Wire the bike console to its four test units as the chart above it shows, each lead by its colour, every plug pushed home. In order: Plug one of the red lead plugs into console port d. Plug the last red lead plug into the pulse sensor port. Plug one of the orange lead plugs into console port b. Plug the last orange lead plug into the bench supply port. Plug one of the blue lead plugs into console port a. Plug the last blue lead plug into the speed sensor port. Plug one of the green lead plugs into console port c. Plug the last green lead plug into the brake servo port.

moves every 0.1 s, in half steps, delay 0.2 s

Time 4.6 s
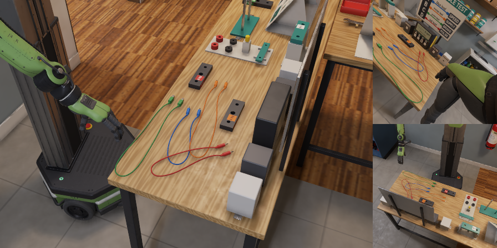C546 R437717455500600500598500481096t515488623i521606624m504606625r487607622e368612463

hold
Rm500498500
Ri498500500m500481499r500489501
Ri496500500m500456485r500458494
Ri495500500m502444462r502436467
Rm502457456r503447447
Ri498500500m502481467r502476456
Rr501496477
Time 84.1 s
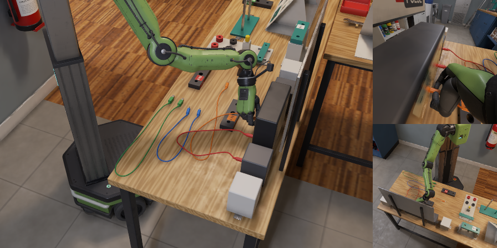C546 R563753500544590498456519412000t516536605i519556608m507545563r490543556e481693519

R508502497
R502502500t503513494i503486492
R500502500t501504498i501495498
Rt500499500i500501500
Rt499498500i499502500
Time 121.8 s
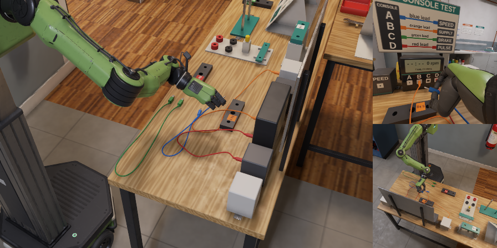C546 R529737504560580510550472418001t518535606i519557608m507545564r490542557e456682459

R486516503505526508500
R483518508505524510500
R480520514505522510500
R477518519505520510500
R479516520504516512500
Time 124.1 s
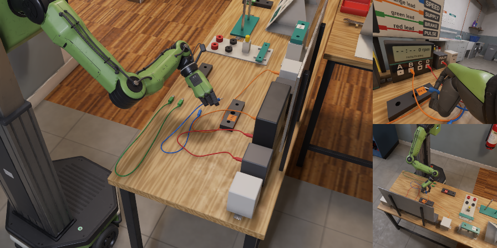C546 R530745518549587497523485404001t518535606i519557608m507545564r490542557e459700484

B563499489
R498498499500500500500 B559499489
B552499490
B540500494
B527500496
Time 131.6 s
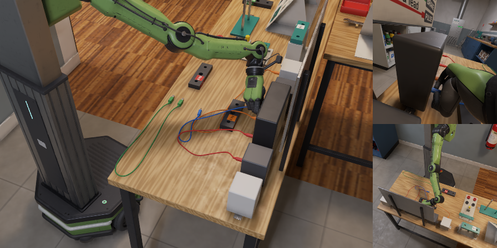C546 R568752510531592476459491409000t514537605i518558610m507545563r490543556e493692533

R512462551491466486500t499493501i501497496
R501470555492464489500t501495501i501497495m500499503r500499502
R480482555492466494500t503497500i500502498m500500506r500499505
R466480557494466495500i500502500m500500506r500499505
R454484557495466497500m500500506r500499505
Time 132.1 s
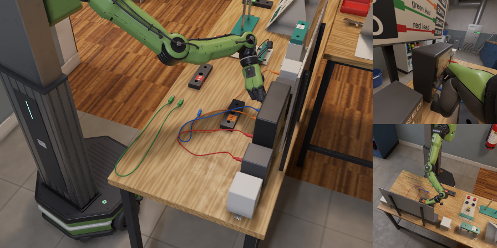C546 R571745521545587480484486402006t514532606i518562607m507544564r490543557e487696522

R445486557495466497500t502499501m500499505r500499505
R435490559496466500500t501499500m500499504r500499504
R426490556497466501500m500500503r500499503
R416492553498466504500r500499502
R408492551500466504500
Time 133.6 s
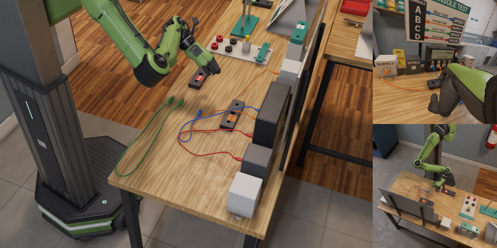C546 R527737551546588509547484413008t517530606i518564608m507544574r490540566e473694498

B476500500
B460500500
B449500501
B446500501
B451500501
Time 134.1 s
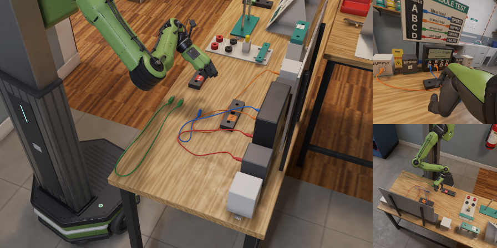C546 R519737539546588509547484413008t517530606i518564608m507544574r490540566e465694487

B462500501
B479500501
B493500494
B501500479
R503502504 B501500461
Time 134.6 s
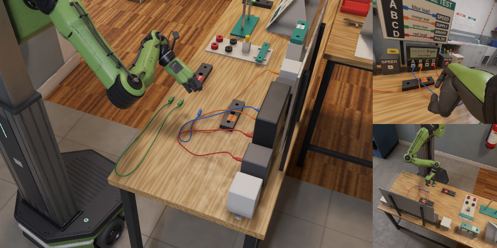C546 R509737526546588510548484414008t517530606i518564608m507544574r490540566e455694473

R500500496 B500500451
B500500455
B500500470
R500500504
R502500507
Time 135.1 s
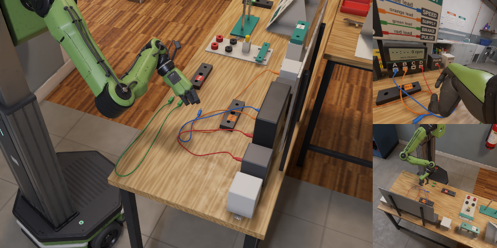C546 R507737506547588503536484408008t517530606i518564608m507544574r490540566e446694461

hold
hold
hold
hold
R510500497497492497500
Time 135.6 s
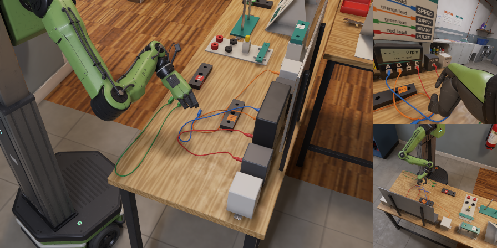C546 R507737505547588503535484408008t517530606i518564608m507544574r490540566e446694461

R520500490496482494500
R527502488494474494500
R530502494496470494500
R525504500495466496500
R521508505496466499500
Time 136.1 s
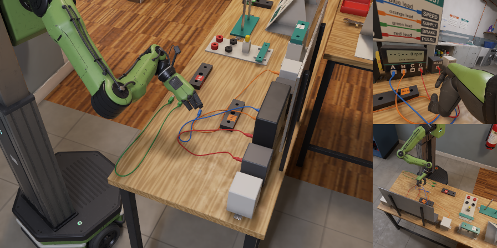C546 R512737504549587506546480414008t517530606i518564608m507544574r490540566e450684456

R516512510497466503500
R510514514496466505500
R503518516497466509500
R498522518496466511500
R491526520497468514500
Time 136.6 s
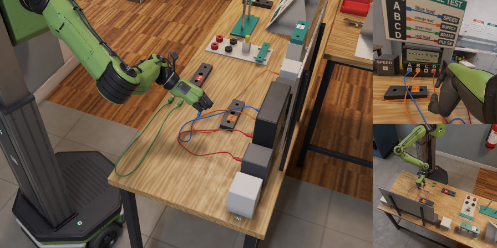C546 R516741506543588519573478435008t517530606i518564608m507544574r490540566e458666454

R486528521499470515500
R481532519500470517500
R479534518500472519500
R478534514500474517500
R480532508501476515500
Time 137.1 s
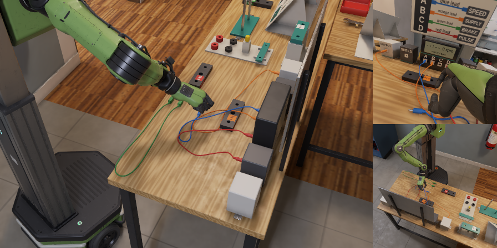C546 R513747511526593527589488456008t517530606i518564608m507544574r490540566e465655458

R489528500502484511500e480520484
R498524499502490505500e474530482
R502520501504494501500e474536482
R503512503504496501500
R502506501
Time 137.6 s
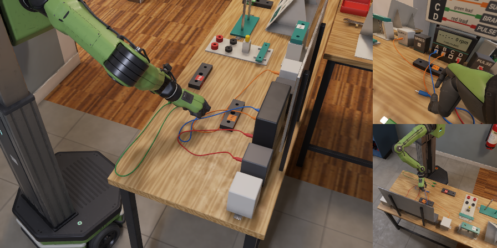C546 R509755513513594531595497470008t517530606i518564608m507544574r490540566e460662454

hold
R499500502
R499500502
R499500502500500500500
hold
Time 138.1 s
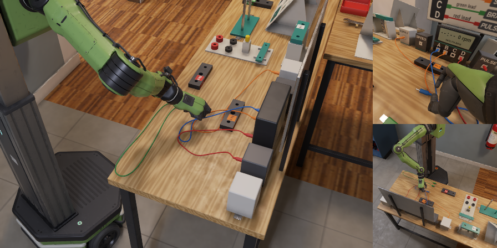C546 R509756513512594533596498471008t517530606i518564608m507544574r490540566e458664453

hold
R505502504501500498500
R509504512503498497500
R510510520505498493500
R511516529505496493500
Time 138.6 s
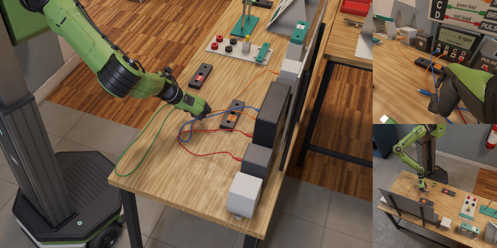C546 R510756514513593534596497472008t517530606i518564608m507544574r490540566e455667452

R508522531504496495500
R508524526503498497500
R505522517
R502518507
R500512500
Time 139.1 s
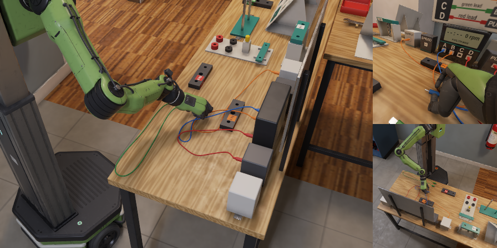C546 R512762520516592537596494473008t517530606i518564608m507544574r490540566e444687453

R499510496
R499506496
R499504497500500500500
Rt500500501
hold
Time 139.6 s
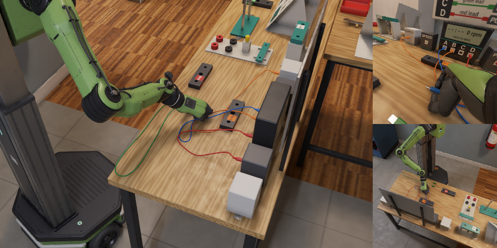C546 R512764520515592537596494474008t518530605i518564608m507544574r490540566e442689454

R501502498t499504501i500495500
Rt499504501
Ri500495500
Ri501495500
Rt500502500i501495499
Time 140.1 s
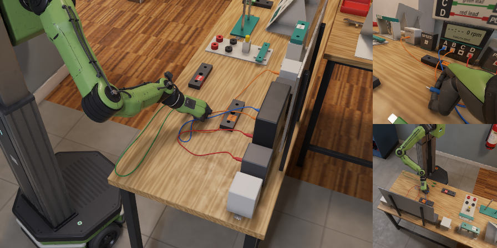C546 R512764520515592537596494474002t518534606i518560608m507544574r490540566e442689454

Rt499498500i500499499
Rt500502499i501496498m500500499r500500499
Rt500505497i501493496m500500497r500500497
Rt501508496i502491495
Rm500500497r500500497
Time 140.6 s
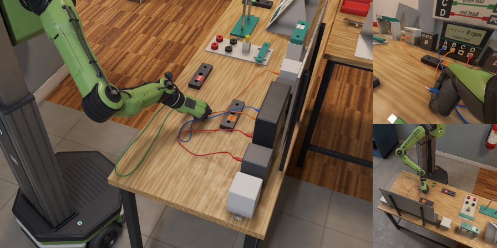C546 R512764520515592537596494474001t518535606i519557608m507544573r490540565e442689454

Rt500507497i501492496m500500497r500500497
Rm500500497
Rm500500497r500500497
Rm500500497r500501497
hold
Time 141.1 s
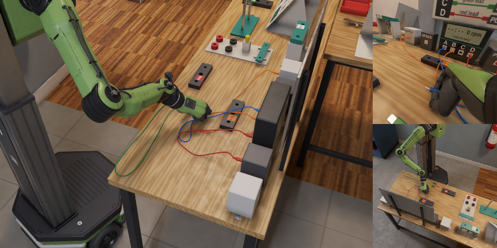C546 R512764519515592537596494474000t518535605i519557607m507544568r490540560e442689454

R500498500m500500497r500501497
R500488500
R503476499i501493497m500500497r500501498
R503466497t500504499i501495498m500501498
R501462496t500503499i501496498r500501500
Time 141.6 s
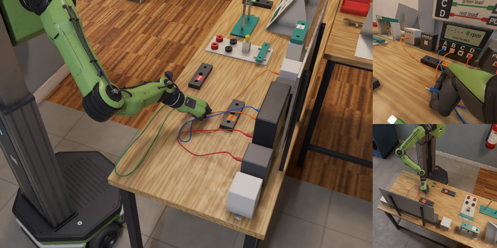C546 R512762519516592537596494473000t518535606i519556608m507544564r490542556e444686453

R501458498m500501500
R499462502m500500501
R496474505
R495486502
R497492501
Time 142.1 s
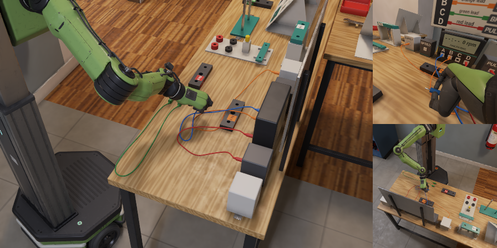C546 R513753519516592537596494473001t518535606i519557608m507545564r490542556e455669453

hold
hold
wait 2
R500498500
R512494496501508496500
R526488492503518492500
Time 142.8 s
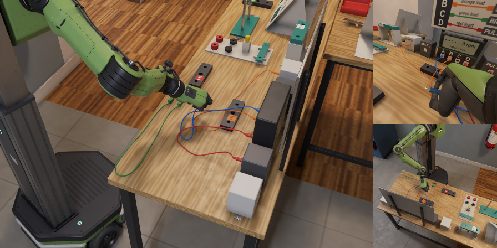C546 R512752520515592537596494473001t518535606i519557608m507545564r490542556e457666453

R536484487503526491500
R540482484506530489500
R540482484506532489500
R536482487506532489500
R534484489507532492500
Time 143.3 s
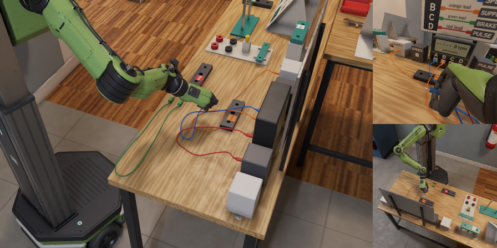C546 R520748516529589535589489455001t518535606i519557608m507545564r490542556e454673453

R530486487507534492500
R527486488506534494500
R522488491508534496500
R517490493510532497500
R514492496509532499500
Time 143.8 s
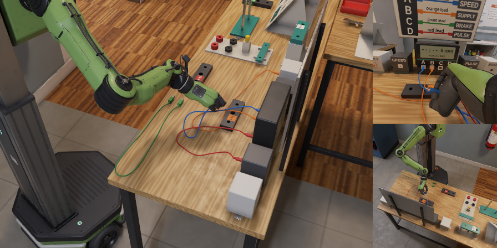C546 R529745513545584529569488428001t518535606i519557608m507545564r490542556e451686458

R511494500508532501500
R505496504510532501500
R501498509511532504500
R500500513511532506500
R495500520510530508500
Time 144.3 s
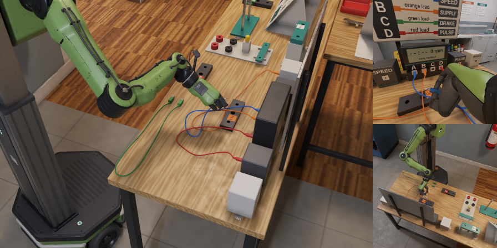C546 R531744513552582522545495411001t517535606i519557608m507545564r490542556e450698467

R491500525512530508500
R487500529512528508500
R486500533511526510500
R488498534511522510500
R489498530507516509500
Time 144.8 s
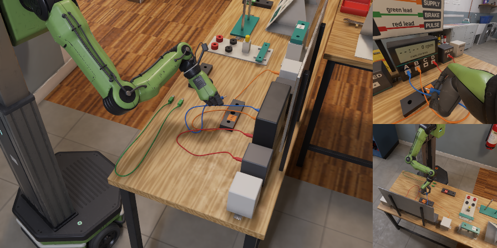C546 R530744518551584518523507403001t517535606i519557608m507545564r490542556e451707481

R491498518504508506500
R495500507
hold
R500500500500500500500
hold
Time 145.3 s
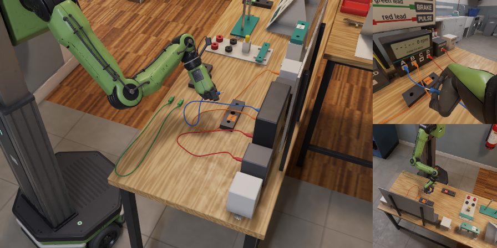C546 R528744523548586517513512402001t517535606i519557608m507545564r490542556e452710487

hold
B502500500
B511500500
B526500500
B541500500
R506504506 B552500500
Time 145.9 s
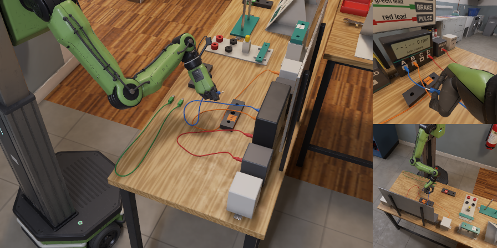C546 R529743525549586517513513402001t517535606i519557608m507545564r490542556e455710490

B557500501
B557500501
B550500501
B538500500
B523500500
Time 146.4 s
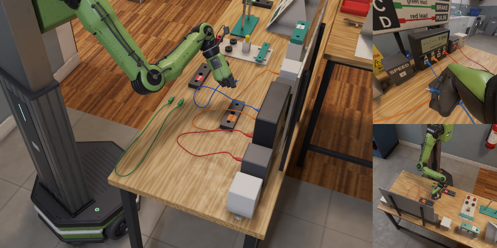C546 R548744546548586517513512402001t517535606i519557608m507545564r490542556e474710510

hold
hold
hold
hold
hold
